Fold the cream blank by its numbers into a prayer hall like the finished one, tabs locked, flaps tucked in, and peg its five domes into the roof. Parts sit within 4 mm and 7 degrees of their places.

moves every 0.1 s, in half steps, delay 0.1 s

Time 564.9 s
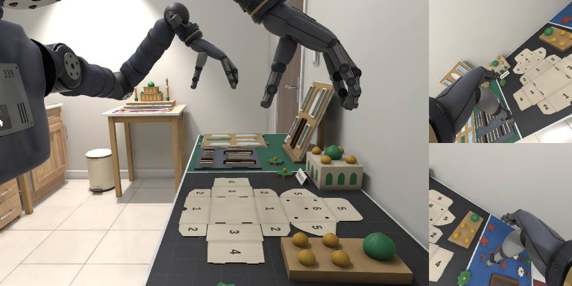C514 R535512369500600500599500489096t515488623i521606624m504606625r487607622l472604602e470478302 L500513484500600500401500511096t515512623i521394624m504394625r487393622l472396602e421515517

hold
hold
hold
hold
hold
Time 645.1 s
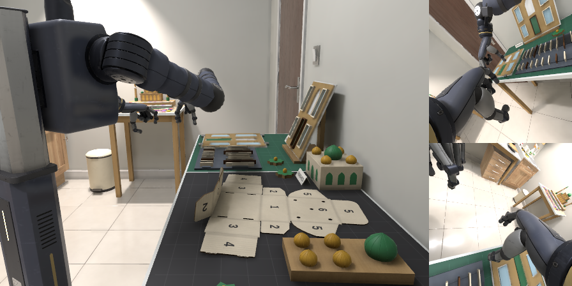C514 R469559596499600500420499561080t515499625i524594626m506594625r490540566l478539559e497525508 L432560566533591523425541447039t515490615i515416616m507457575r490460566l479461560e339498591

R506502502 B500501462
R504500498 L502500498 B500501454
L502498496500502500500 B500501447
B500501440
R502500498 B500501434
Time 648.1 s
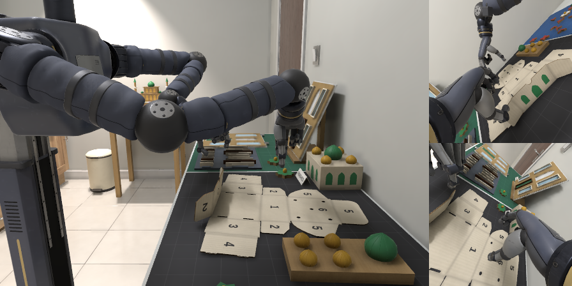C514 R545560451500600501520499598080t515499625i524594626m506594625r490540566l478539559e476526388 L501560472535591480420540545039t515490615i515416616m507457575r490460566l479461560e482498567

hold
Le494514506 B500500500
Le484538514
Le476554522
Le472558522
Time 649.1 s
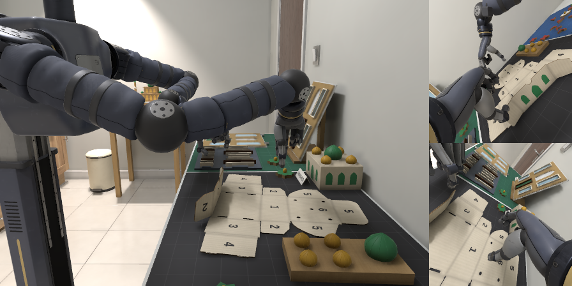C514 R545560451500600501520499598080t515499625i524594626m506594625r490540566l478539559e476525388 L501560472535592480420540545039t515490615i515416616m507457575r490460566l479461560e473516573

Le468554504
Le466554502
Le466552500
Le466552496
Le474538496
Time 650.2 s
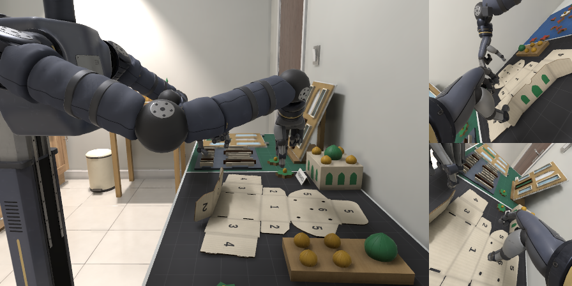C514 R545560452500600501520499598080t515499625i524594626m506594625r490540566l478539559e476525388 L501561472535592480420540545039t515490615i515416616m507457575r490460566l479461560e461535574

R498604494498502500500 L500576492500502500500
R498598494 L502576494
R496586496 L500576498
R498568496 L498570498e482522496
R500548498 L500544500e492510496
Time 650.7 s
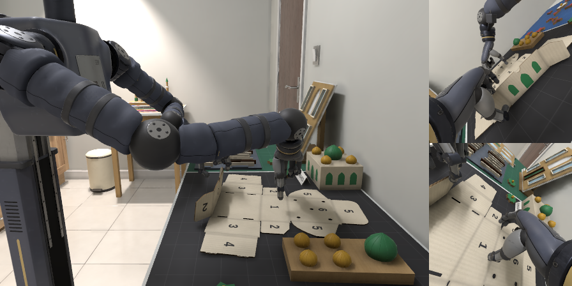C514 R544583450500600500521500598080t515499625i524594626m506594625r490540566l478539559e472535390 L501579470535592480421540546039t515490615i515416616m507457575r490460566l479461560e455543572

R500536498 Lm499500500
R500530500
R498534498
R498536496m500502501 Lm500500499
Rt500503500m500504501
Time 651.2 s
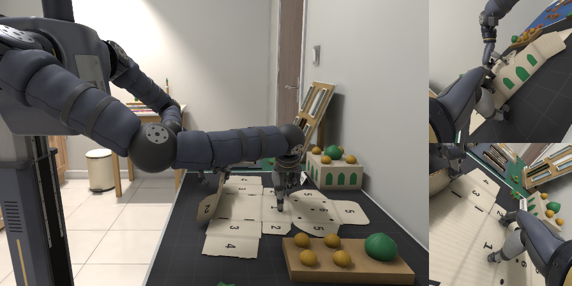C514 R544590451501600501521499598081t515496624i524594626m506592624r490540566l478539559e472537393 L501584470536591480421541545040t515490615i515415616m506457575r490460566l479461560e454544572

Rm500505501
Rt501504500i499501500m500506501
Rt501505500i499501500 L500504500i501502500
Rm500506502 L478502504
Rt501506501i499501500m500507502 L454500508
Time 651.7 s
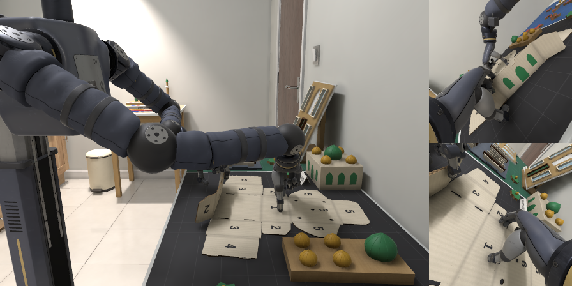C514 R544590450501600501520499598081t515497624i524595625m506592624r490540566l478539559e472537393 L500584470536591480421541545040t515490615i515415616m506456574r490460566l479461560e454544572

L440508510
Rm500507502 L444516510i501505500
Rt500506501i500499500m500508502 L464518506
Rt500506501 Li501508499
Rt500507501
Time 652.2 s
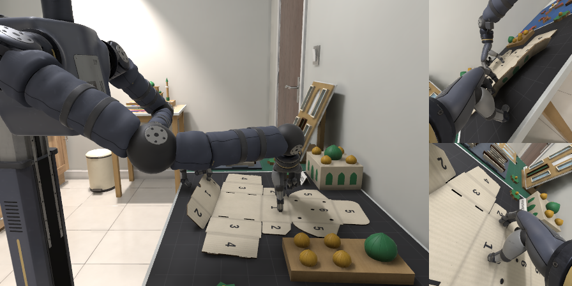C514 R544590450502600501521499598081t515497624i523595625m507593625r490540566l478539559e472537393 L487585473536591480421541545040t515490615i515415616m506457574r490460566l479461560e447546575

Rm499509501 L506500500
R498536496 L520494498500500500500e516492498
Rt500507501m499510501 L538486496
L548488496
L548496500i500499501
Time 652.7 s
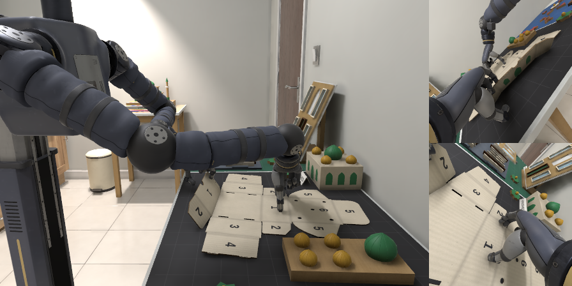C514 R544590450502600501521499598080t515498624i523594625m507593625r490540566l478539559e472537393 L492583472536591480421541545038t515490615i515419615m506457574r490460566l479461560e450545574

Rt500507502 L548504508i499497501
Rm499510502 L548508516m500500501
Rt500507501 L532508512i500498500
Rm499511502
Rt500503500i500499500m500502500 L508510504
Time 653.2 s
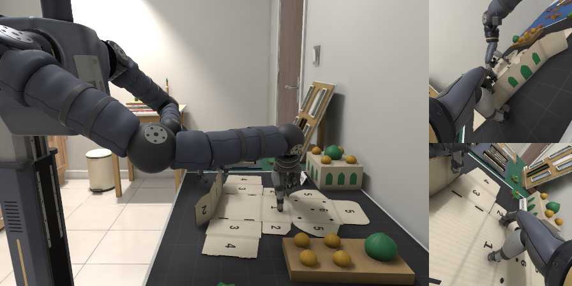C514 R544590450502600501521499598080t515499625i523594625m506594625r490540566l478539559e472537393 L500583473536591480421542546039t515490615i515416616m506456574r490460566l479461560e453542575

Rt500506501i500496501m500498500r500500498l500500498
Rt500508501i500496501m500496500r500500497l501500497 L508508504
Rt500507501i500498500m500499501 L508498508498502498500
Rt500507501r500500497l501501498 L510488512494506494500
Rt500506501r500500497l500500498 L508490508494506494500
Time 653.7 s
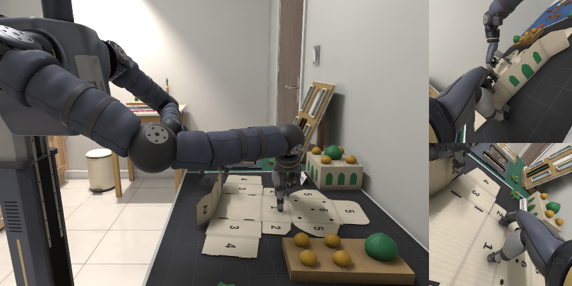C514 R544590451501600501520499598080t515497624i523592626m506591625r491540563l479539556e472537393 L501582475537590478422543546039t515490615i515416616m506456575r490460566l479461560e452541576

Rt500506501i501500500m500501501l500501498 L506498502
Rt500505501i500501500m500502501r499501499 L504502498500500500500
Rt500504501r499501501l500500501
Rt500504500
Rt500503500i500502500r500500502l500499502
Rr500500502 L506504500
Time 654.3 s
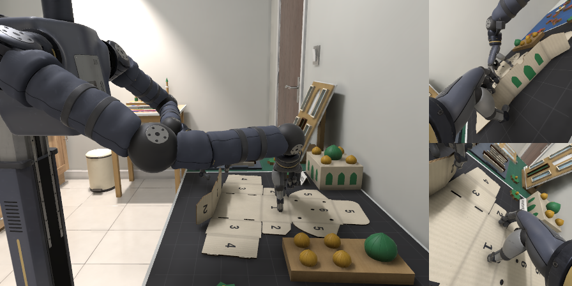C514 R544590451501600501520499598080t515496624i523592626m507591624r490541561l479540555e472537393 L502580475539589476424546547039t515490615i515416616m506456575r490460566l479461560e451539578

Rm500503501l500500502 L500508490500498502500
Rr500500501 L488516470502494504500
Rr500500501 L472520468504494508500e510534466
L456518484504496510500e500522482
Rr500500501l501499501 L448516500506498512500e492510496
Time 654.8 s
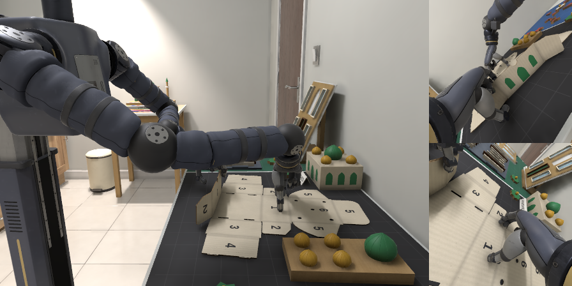C514 R544590451501600501521499598080t515497624i523592626m507592624r490541564l478540558e472537393 L498583471537590478422543545039t515490615i515416616m506456575r490460566l479461560e452544573

L444522506510500520500
L456528504512502520500m500500499
L482516500i501505500
L498504500502500504500
hold
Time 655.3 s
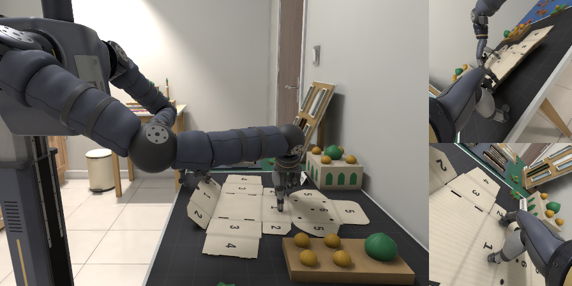C514 R544590451501600501520499598080t515497624i523592626m507592624r490541565l479539559e472537393 L486586472528595485417531547040t515490615i515414616m506456574r490460566l479461560e450546572

L512500500498500498500i500503500
L524492498496500492500i500504500
L532488496492500488500
L536486494492500486500i500501500
L538490500494502488500i500499500
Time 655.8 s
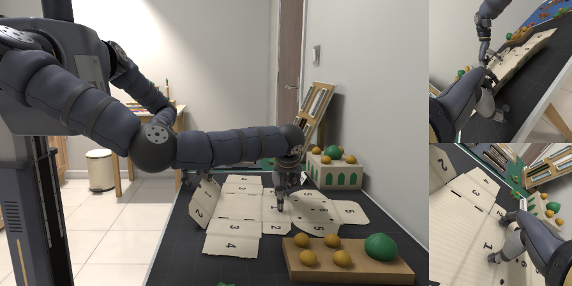C514 R544590451501600501520499598080t515497624i523592626m507592624r490541565l479539559e472537393 L489584471532593482419537545038t515490615i515418616m506456574r490460566l479461560e450546573

L544492510496502494500i500498500
L550492520496504496500i500498500
L550494522496504496500
L538498516498504498500
L522500508
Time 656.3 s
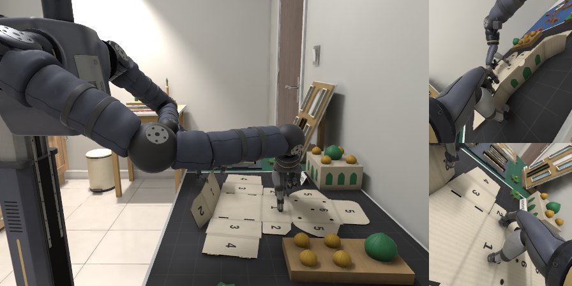C514 R544590451501600501520499598080t515497624i523592626m507592624r490541565l479539559e472537393 L500581474538590477423544546039t515490615i515416616m506456574r490460566l479461560e451541577

L510502502
hold
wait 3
L506506498
L508508498
hold
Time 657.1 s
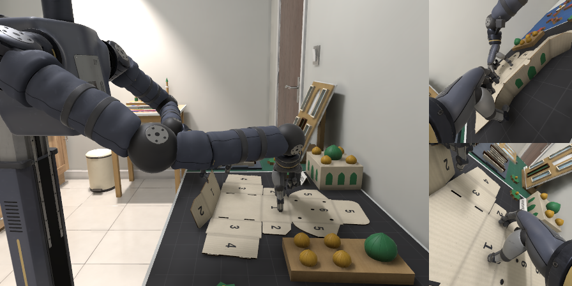C514 R544590451501600501520499598080t515497624i523592626m507592624r490541565l479539559e472537393 L502581475538589477424545546039t515490615i515416616m506456574r490460566l479461560e451540577

L506504500
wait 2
L502494478500492500500e516518476
L500484454500484500500e526542446
L500480442500480500500e526556428
L504484448500478500500e524552426
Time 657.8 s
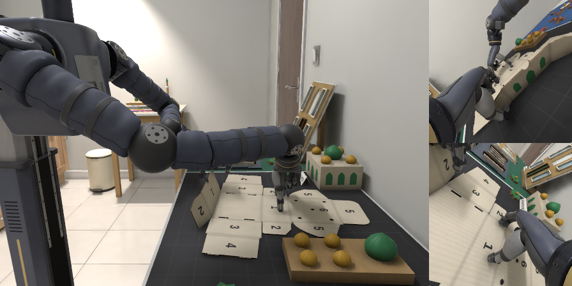C514 R544590451501600501520499598080t515497624i523592626m507592624r490541565l479539559e472537393 L502580471540589478421545542039t515490615i515416616m506456574r490460566l479461560e454544572

L520488456502478502500
L538492464504480508500
L556496474506486516500
L564500484508492524500
L568508490508496526500
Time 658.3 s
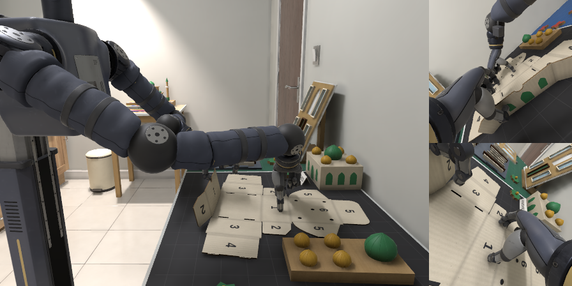C514 R544590451501600501520499598080t515497624i523592626m507592624r490541565l479539559e472537393 L508576460538592488413540528040t515491615i515416616m506456574r490460566l479461560e462553554

L564516490506500524500e540476474
L544514492504500516500
Lt500499500
hold
L500502502498502498500
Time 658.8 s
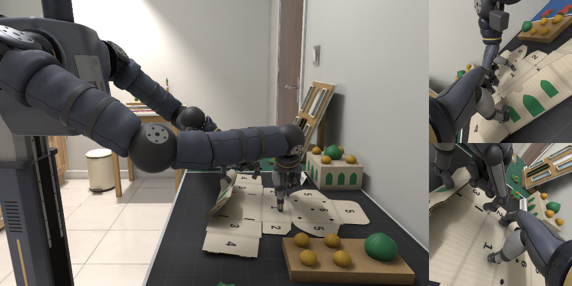C514 R544590451501600501520499598080t515497624i523592626m507592624r490541565l479539559e472537393 L519578458522597493407523528040t515491615i515416616m506456574r490460566l479461560e470549548

L478498506496504488500t500499500
L456494512494508480500
L452496518490514476500
L462500524490518476500
L470506534494518484500
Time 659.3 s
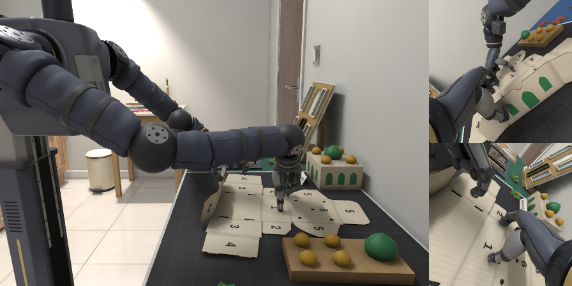C514 R544590451501600501520499598080t515497624i523592626m507592624r490541565l479539559e472537393 L511576461534593487413536533039t515490615i515416616m506456574r490460566l479461560e464551555

L472514544496518492500e464468572
L476524558498518496500
L482530564498518498500
L492522544498512500500
L500510516
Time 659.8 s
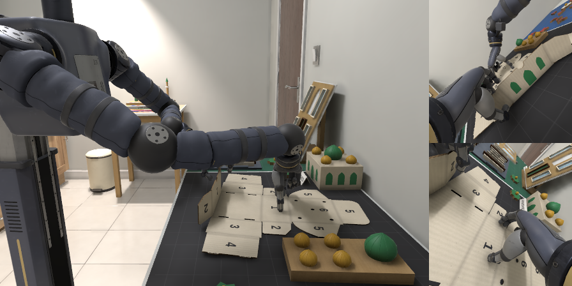C514 R544590451501600501520499598080t515497624i523592626m507592624r490541565l479539559e472537393 L503580473540589477423546545039t515490615i515416616m506456574r490460566l479461560e452542575

hold
hold
L522514502494510510500
L538522504490520518500
L548520506490526520500m500500501
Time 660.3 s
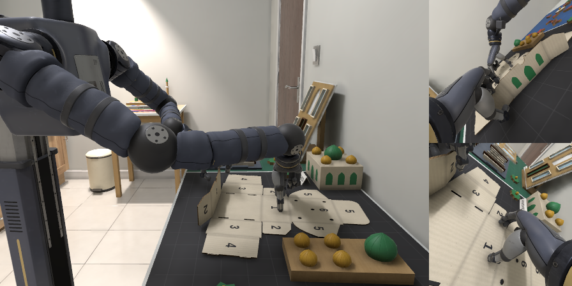C514 R544590451501600501520499598080t515497624i523592626m507592624r490541565l479539559e472537393 L503581475536589474424545548039t515490615i515416616m506456574r490460566l479461560e451540578

L544520504494528518500
L542514496496532510500
L538510490500534506500m500501501
L534506484502534502500
L532504478504534500500m500500502
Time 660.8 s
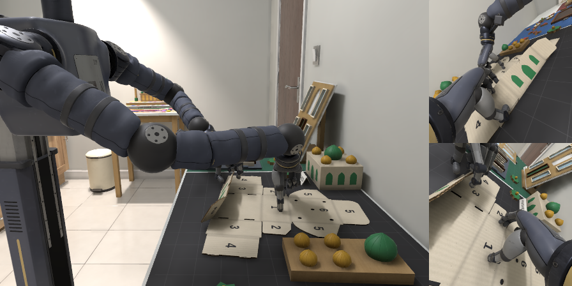C514 R544590451501600501521499598080t515497624i523592626m506592624r490541565l479539559e472537393 L511584474519591463433540563039t515490615i515416616m506457573r490460566l479461560e460527579

L526502474504536498500t499500500
L524502472504536494500m500499500
L524502470504534492500t495497499
L522504466504534492500t493494499m500500499
L518504462504536490500t492493499
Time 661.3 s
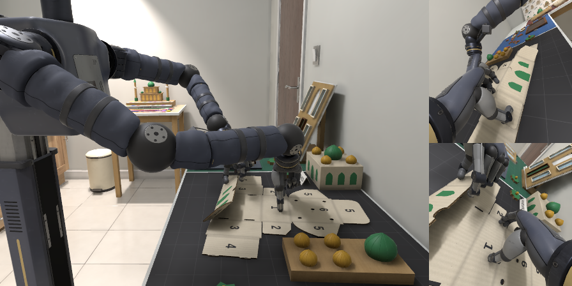C514 R544590451502600501521499598080t514497624i523592626m506592624r490541565l479539559e472537393 L515583468508592462459538583044t522495616i515416616m506456575r490460566l479461560e478509570

Ri501501500m501498501 L510506460502536490500t491492499
L502506458500536490500t490492499
L494508456500536492500t489493499
L486508458500536494500t488496499
L476506460498532494500t488496498
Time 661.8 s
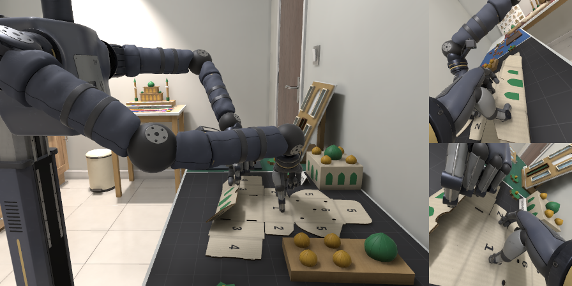C514 R545590450502600501521499598080t510495623i523590626m506592624r490541565l479539559e472537393 L513582459502593463489537592039t519490615i515416616m506457574r490460566l479461560e489496555

L460506468498526496500
L448506476498518500500t496500500
L464504486500510502500t500501501
L488504494500504500500t502502501
Lt503503501
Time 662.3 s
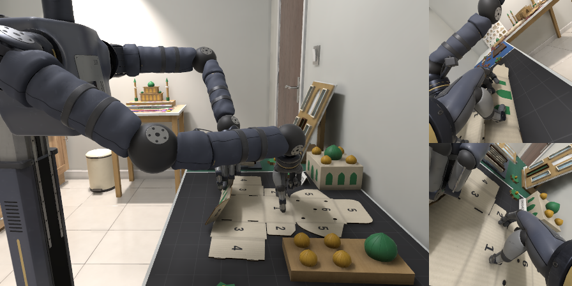C514 R545590450502600501520499598080t510495623i523590626m506592624r490541565l479539559e472537393 L503582452497593463508537592035t508487614i515416616m506457574r490460566l479461560e492495548

L504504500t503503501
Lt503503501
L508502502t503502500
L528498512500496502500t503502500
L546492528500492502500
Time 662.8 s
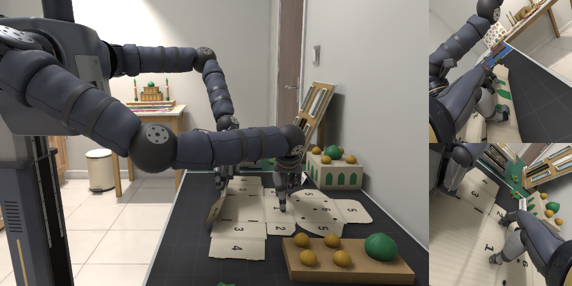C514 R545590450502600501520498598080t510495623i523590626m506592624r490541565l479539559e472537393 L503582452497593463509537592038t514490615i515416616m506457574r490460566l479461560e492495548

L548492546500488500500
L536494558500486500500
L514496550500488500500t498502500
L492498536500492500500
L462500524500494500500t498502500
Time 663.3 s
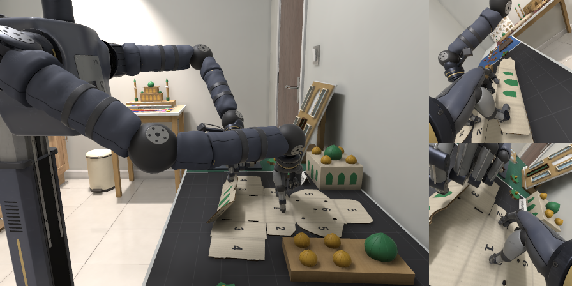C514 R545590451502600501520499598080t510495623i523590626m506592624r490541565l479539559e472537393 L511580463501593462499538593039t516490615i515416616m506457574r490460566l479461560e488493556

L438498518500494502500
L432496502500494502500t499500500
L442494484500494500500t500499500
L468492464
L496492454500498502500
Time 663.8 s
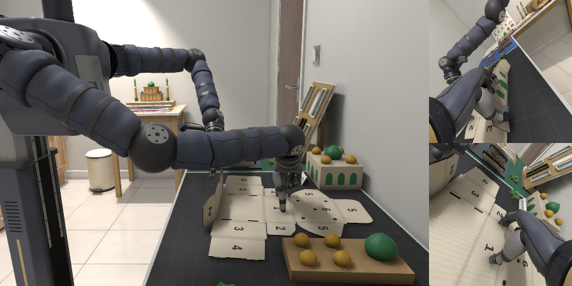C514 R545590451502600501520498598080t510495623i523590626m506592624r490541565l479539559e472537393 L497578465503593463494537592040t514491615i515416616m506457574r490460566l479461560e482496567

L528492458
L544496472
L536498486
hold
hold
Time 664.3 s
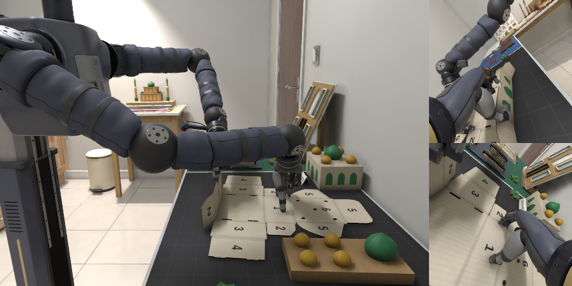C514 R545590450502600501520498598080t511495623i523590626m506592624r490541565l479539559e472537393 L501576457503593463493537592039t515490615i515416616m506457574r490460566l479461560e486496560

hold
hold
L498502506496484500500
L492502512494470498500
L492504520492462498500
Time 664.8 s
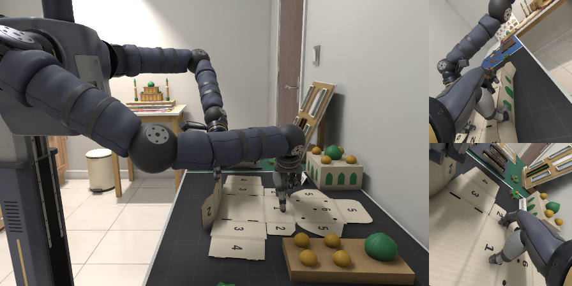C514 R545590450502600501520498598080t511495623i523590626m506592624r490541565l479539559e472537393 L501576457505592462489538592039t515490615i515416616m506457574r490460566l479461560e485499563

L496504522492462500500
L504506526494462502500
L508506526494462502500
L510510528494462502500e440560524
L512512530494462502500
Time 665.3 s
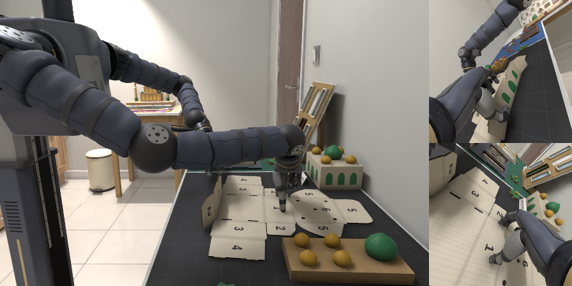C514 R545590450502600501520498598080t511495623i523590626m506592624r490541565l479539559e472537393 L500576463518590461459543580039t515490615i515416616m506457574r490460566l479461560e466523577

L514514532494462502500
L514518530494462504500
L530524528494464510500
L546530522494472516500
L552526510500496514500
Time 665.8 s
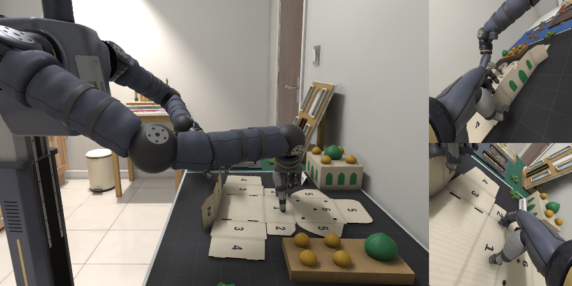C514 R545590450502600501520498598080t510495623i523590626m506592624r490541565l479539559e472537393 L504580471528589464433545559039t515490615i515416616m506457574r490460566l479461560e454534580

L548518496504522510500
L544508488504534504500
L536502484504536500500
L528500478504538498500
L522500476504536498500
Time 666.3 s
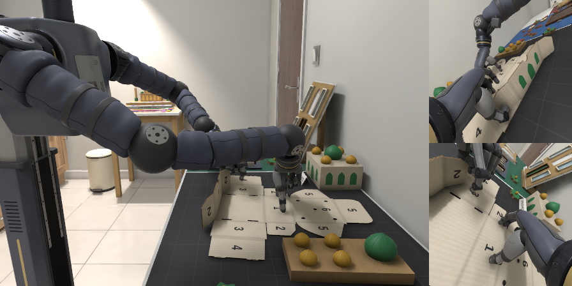C514 R545590451502600501520498598080t511495623i523590626m506592624r490541565l479539559e472537393 L514584470516591462440539570039t515491615i515416616m506457574r490460566l479461560e465525577

L516502484504522500500
Lt500499500
hold
hold
hold
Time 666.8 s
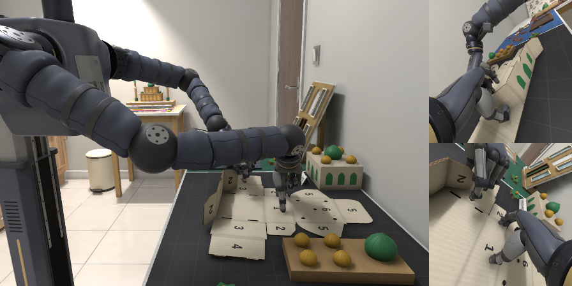C514 R545590451502600501520498598080t511495623i523590626m506592624r490541565l479539559e472537393 L516584467510592463453538580039t515491615i515416616m506457574r490460566l479461560e475514572

hold
L508502486500514498500
L512502474502528496500
L512500466502532494500
L506500466502532494500
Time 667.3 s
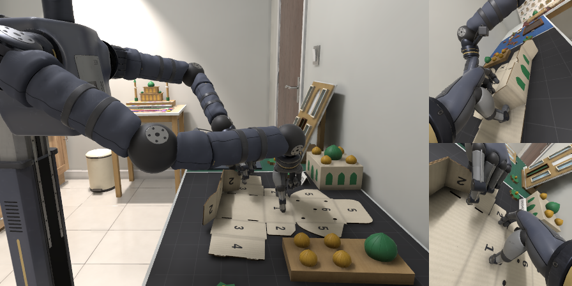C514 R545590451502600501520498598080t511495623i523590626m506592624r490541565l479539559e472537393 L517583464507592462464538585039t515491615i515416616m506457574r490460566l479461560e480509567

L496500468502532494500
L490500468502534494500
L482498466502534494500
L480496466502530494500
L486498478502518496500
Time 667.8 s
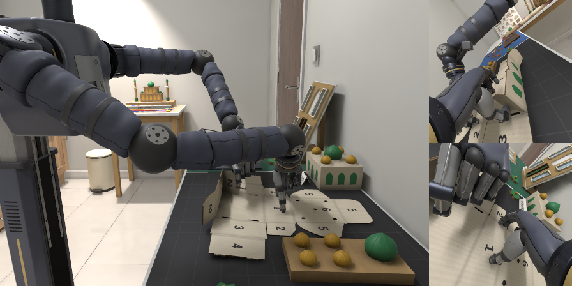C514 R545590451502600501520498598080t511495623i523590626m506592624r490541565l479539559e472537393 L514582455502593462494538592039t515491615i515416616m506457574r490460566l479461560e490498553

hold
hold
hold
hold
L488500486500508502500
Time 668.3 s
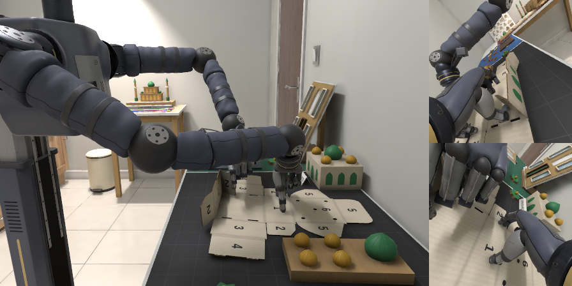C514 R545590451502600501520498598080t511495623i523590626m506592624r490541565l479539559e472537393 L512582453501593463499537593039t515490615i515416616m506457574r490460566l479461560e492495549

L472498476500514502500
L464494480t500499499
L462490494500504500500
L460492502
L464496504t501500500
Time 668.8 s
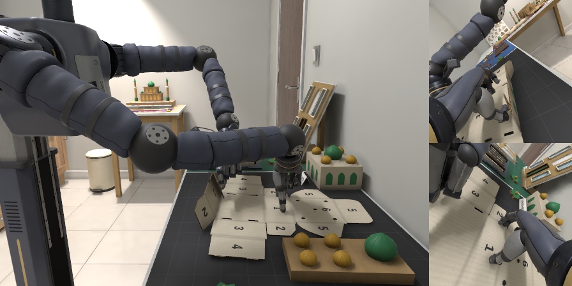C514 R545590451502600501520499598080t511495623i523590626m506592624r490541565l479539559e472537393 L504580450498593463505537593038t514490614i515416616m506457574r490460566l479461560e492494548

L478502502
Lt503501501
L502504500
L506502500t503501501
L528504500
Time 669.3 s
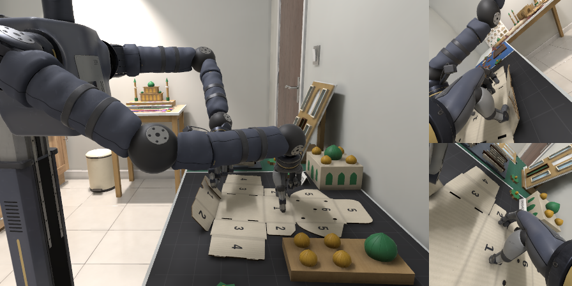C514 R545590451502600501520498598080t511495623i523590626m506592624r490541565l479539559e472537393 L499579450498593463506537593039t514490615i515416616m506457574r490460566l479461560e491495551

L554504500500498502500t503501500
L566508510500494502500
L564510522500490500500t501500500
L550512540500486500500
L536510548500486500500t499500500
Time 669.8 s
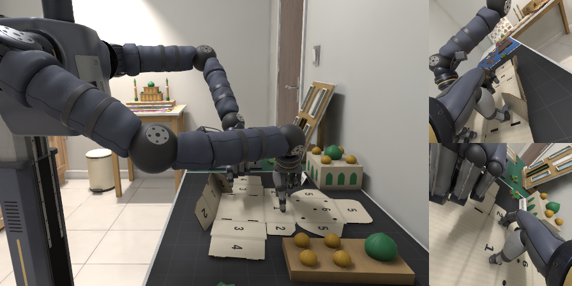C514 R545590451502600501520498598080t511495623i523590626m506592624r490541565l479539559e472537393 L512581454500593463501537593039t517491615i515416616m506457574r490460566l479461560e492494548

L520506534t498500500
hold
L504502500
hold
L504502500
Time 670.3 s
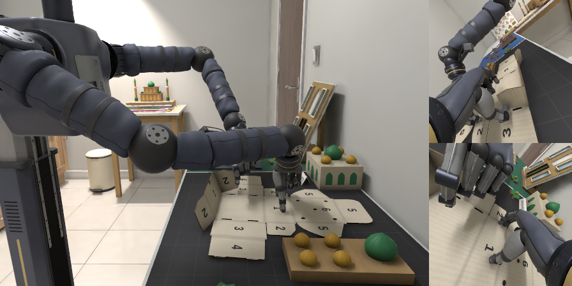C514 R545590451502600501520498598080t511495623i523590626m506592624r490541565l479539559e472537393 L515581459502593463496537593039t515490615i515416616m506457574r490460566l479461560e490494553

hold
L504502500
L504500500
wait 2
L504504500
hold
L492506514500496500500
L472512540500492500500
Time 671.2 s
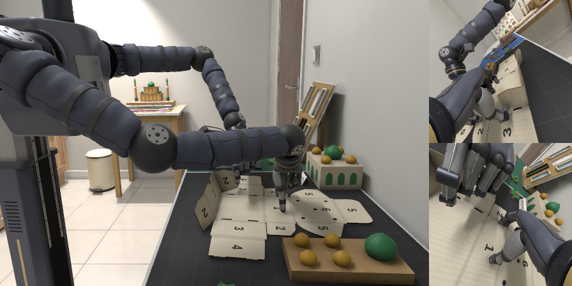C514 R545590451502600501520498598080t511495623i523590626m506592624r490541565l479539559e472537393 L515581460502593463496537593039t515490615i515416616m506457574r490460566l479461560e490494553

L462514558500490502500
L466512558500492502500
L478508546500486502500
L490506536500476502500
L496504530502468502500
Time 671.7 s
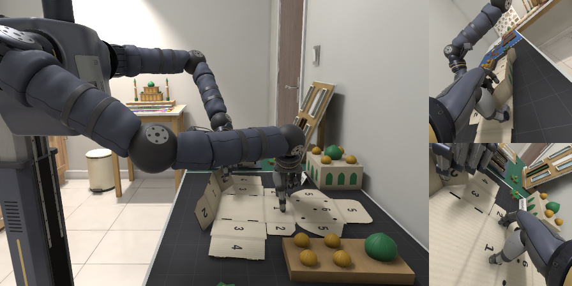C514 R545590451502600501520498598080t511495623i523590626m506592624r490541565l479539559e472537393 L506583472505593463488537592039t515490615i515416616m506457574r490460566l479461560e481498568

L496502526502464500500
L494502522502462502500
L492504524502462502500
L488506524504464502500
L480508522504462502500
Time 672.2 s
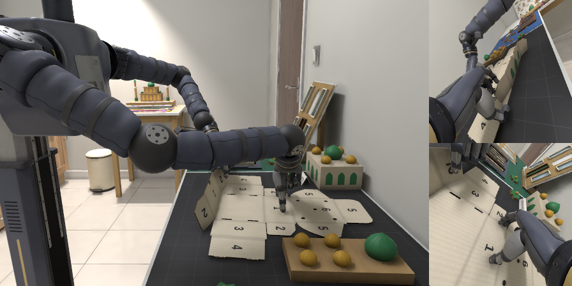C514 R545590451502600501520498598080t511495623i523590626m506592624r490541565l479539559e472537393 L504583479515593468459536584039t515490615i515416616m506457574r490460566l479461560e464513582

L474508516504462504500
L470510508506464504500
L464512502506464506500
L454514498506464508500
L460512498506472506500
